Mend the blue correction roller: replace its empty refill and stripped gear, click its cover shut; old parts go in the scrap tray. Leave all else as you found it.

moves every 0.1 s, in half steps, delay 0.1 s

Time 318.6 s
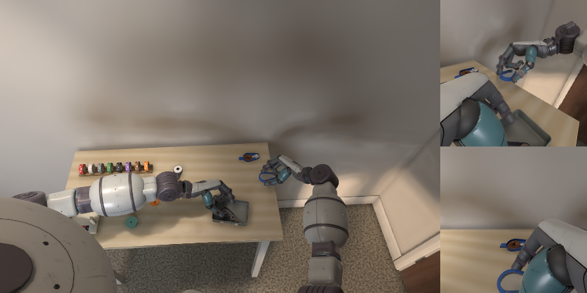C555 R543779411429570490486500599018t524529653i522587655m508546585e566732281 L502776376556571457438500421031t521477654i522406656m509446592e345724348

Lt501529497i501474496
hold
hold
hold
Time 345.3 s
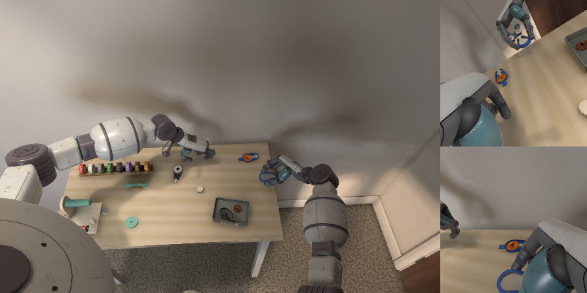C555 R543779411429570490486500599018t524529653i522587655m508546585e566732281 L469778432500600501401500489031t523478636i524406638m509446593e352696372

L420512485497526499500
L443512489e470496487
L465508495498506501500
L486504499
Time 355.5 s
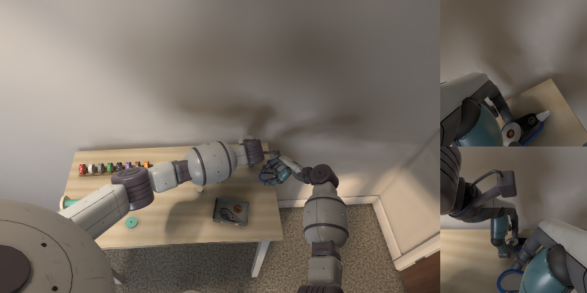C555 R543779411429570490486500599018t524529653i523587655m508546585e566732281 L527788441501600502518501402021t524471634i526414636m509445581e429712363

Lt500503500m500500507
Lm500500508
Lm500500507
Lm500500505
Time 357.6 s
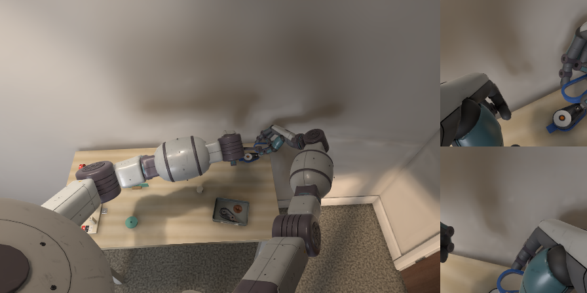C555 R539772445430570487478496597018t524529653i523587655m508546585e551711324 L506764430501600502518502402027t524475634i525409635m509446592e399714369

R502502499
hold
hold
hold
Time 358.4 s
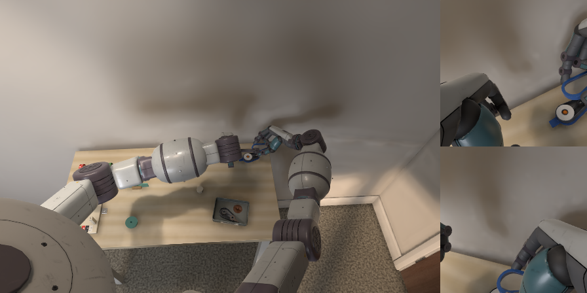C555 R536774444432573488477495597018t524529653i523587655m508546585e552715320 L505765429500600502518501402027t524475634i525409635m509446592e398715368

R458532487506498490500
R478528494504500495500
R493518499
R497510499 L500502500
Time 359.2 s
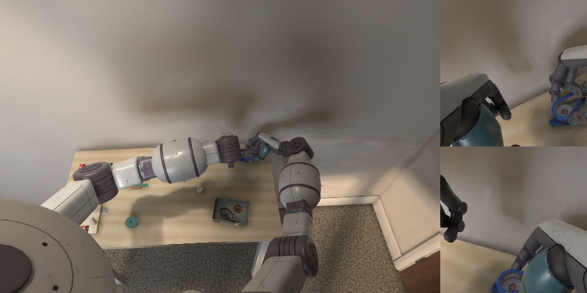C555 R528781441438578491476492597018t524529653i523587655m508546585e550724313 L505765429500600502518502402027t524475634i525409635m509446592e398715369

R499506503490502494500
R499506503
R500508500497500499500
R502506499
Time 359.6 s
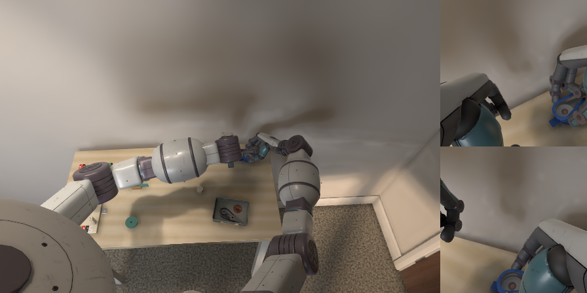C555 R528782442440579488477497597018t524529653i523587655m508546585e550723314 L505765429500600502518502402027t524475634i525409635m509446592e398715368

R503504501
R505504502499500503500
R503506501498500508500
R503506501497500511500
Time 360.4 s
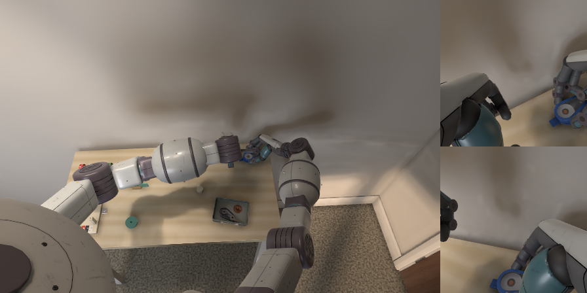C555 R528785442433573486477497597018t524529653i523587655m508546585e547720319 L505765429500600502518502402027t524475634i525409635m509446592e398715368

R500510500
R500506500
R500500500
hold
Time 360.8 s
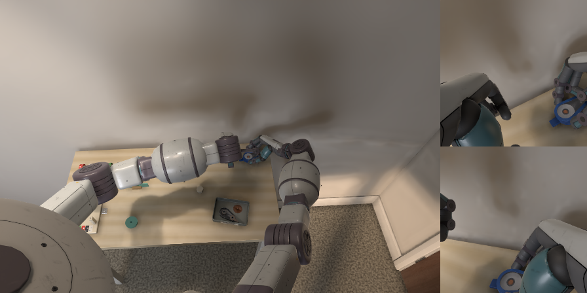C555 R528785442431571486477497597018t524529653i523587655m508546585e546719321 L505765429500600502518502402027t524475634i525409635m509446592e398715368

hold
hold
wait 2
R500502500
R500506500498500501500
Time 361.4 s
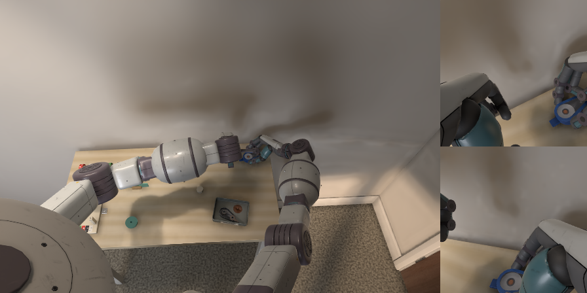C555 R528785442431571486477497597018t524529653i523587655m508546585e546719320 L505765429500600502518502402027t524475634i525409635m509446592e398715368

R500510500
R500514500498502501500
R499518498
R499520498
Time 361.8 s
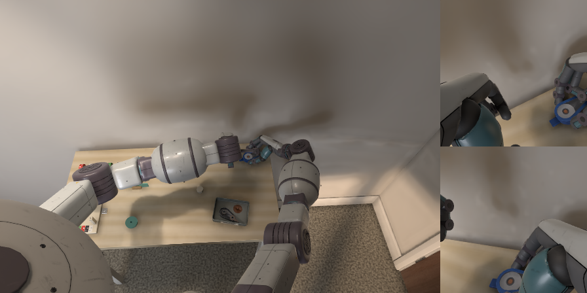C555 R529786442430570486478497597018t526529653i523587655m508546585e546718321 L505765428500600502518502402027t524475634i525409635m509446592e398715368

R499524498
R499528498
R498530497
R498534497
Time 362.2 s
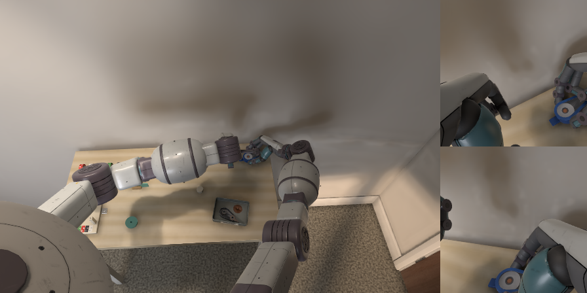C555 R529786442430570487478496597018t527528653i524586655m508546585e545717323 L505765428500600502518502402027t524475634i525409635m509446592e398715368

R498540497
R502504503500500500500 L503504505
Rt498530491
hold
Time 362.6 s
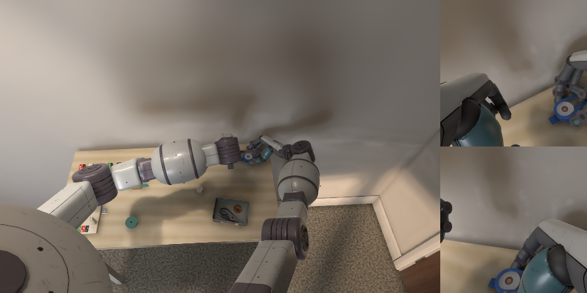C555 R529786442429570487477496597018t528528653i524586654m508546585e544716324 L504767428500600501518501402027t524475634i525409635m509446592e398715368

hold
R499506498t499532491i505466488
hold
Rt500518496i503481495
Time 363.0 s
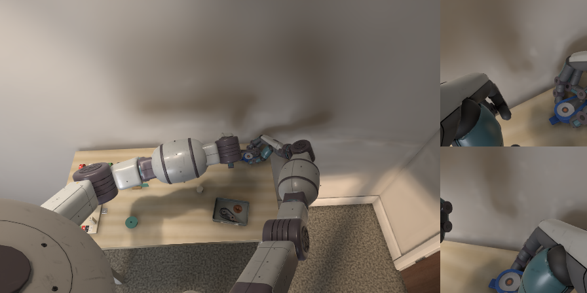C555 R529786443430570487478496597019t527526653i523585654m508546585e545717323 L505766428500600502518502402027t524475634i525409635m509446592e398715368

R501504497t501502500i501498500
Rt501500500i501500500
R499502498t500499500i500501500
R499500498
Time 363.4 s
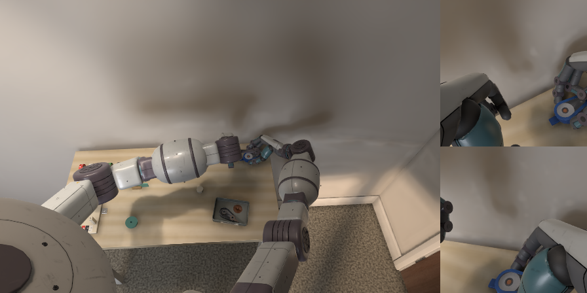C555 R529786443430570487478496597022t528524653i524587655m508546585e545718323 L505766429500600502518502402027t524475634i525409635m509446592e398715368

Rt500499500i499500500
R500496500t500496500i499504500
R500484500t497493500i499509500m501504504
R502466499t496494500i499510500m501506506
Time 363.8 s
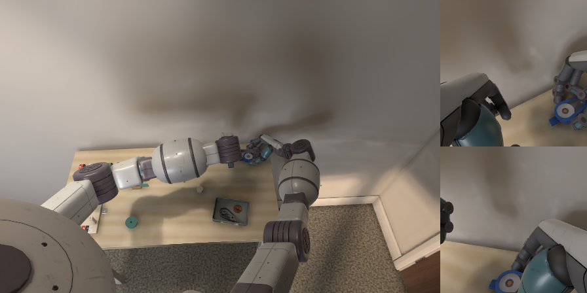C555 R529785443430570487478496597026t527522653i523590655m508546586e545718322 L505766429500600502518502402027t524475634i525409635m509446592e398715368

R503444498t495498500i499506500m501506506 L499502498
R511428499m500504503
R522422494m500502502
R535434492498500501500
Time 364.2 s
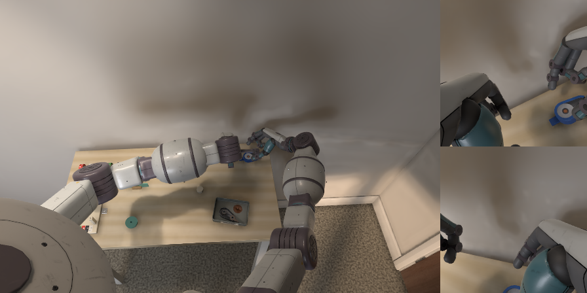C555 R531772442430570487478496597037t522518653i521597655m509553592e550720318 L505765429500600502518502402027t524475634i525409635m509446592e398715368

R553456488m500501501
R567476488t499500500
R578494484e528468505
R573504487
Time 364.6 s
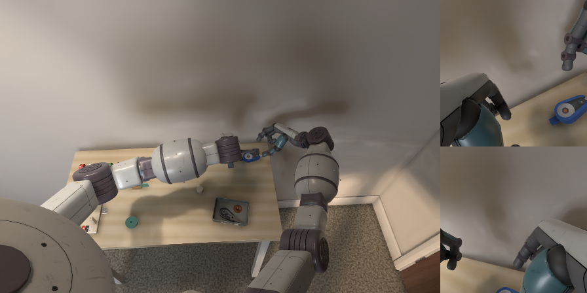C555 R542763440430570487478497597037t522518653i521597655m509554593e556716315 L505766428500600502518502402027t524475634i525409635m509446592e398715368

R558506488
R535508492
hold
hold
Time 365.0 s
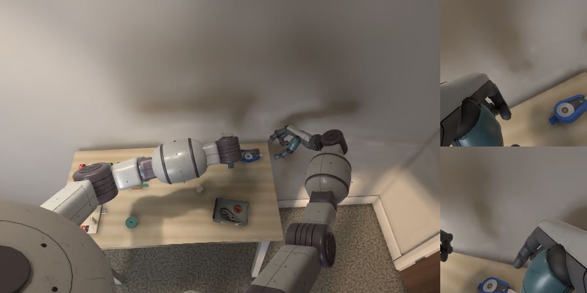C555 R553764438430570487478497597038t521518653i521597655m509554593e560711317 L505766428500600502518501402027t524475634i525409635m509446592e398715368

hold
hold
hold
hold
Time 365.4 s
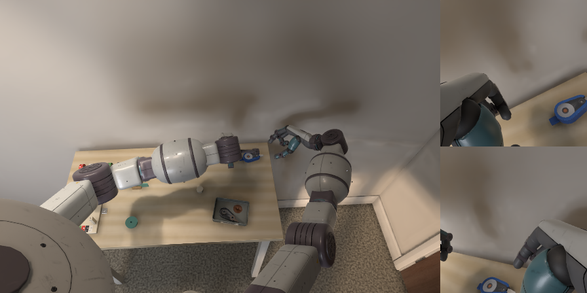C555 R553764438430570486478497597038t521518653i521597655m509554593e560711318 L505766428500600502518502402027t524475634i525409635m509446592e398715368

hold
hold
hold
hold
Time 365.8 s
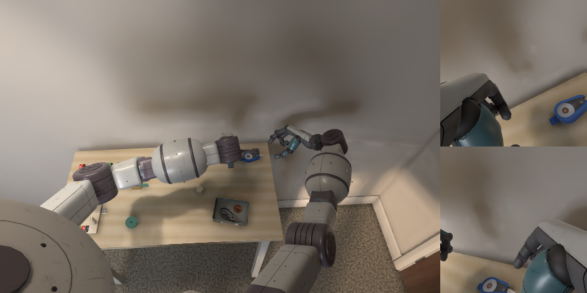C555 R553764438430570486478497597038t521518653i521597655m509554593e560711318 L505766428500600502518502402027t524475634i525409635m509446592e398715368

hold
hold
hold
hold
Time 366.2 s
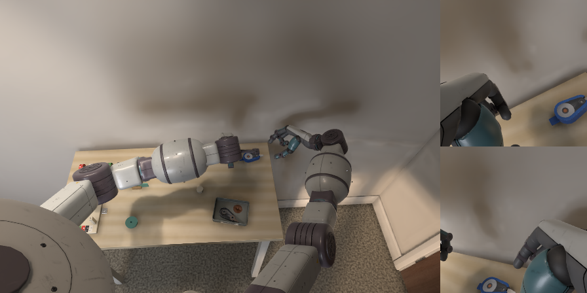C555 R553764438430570486478497597038t521518653i521597655m509554593e560711318 L505766428500600502518502402027t524475634i525409635m509446592e398715368

done
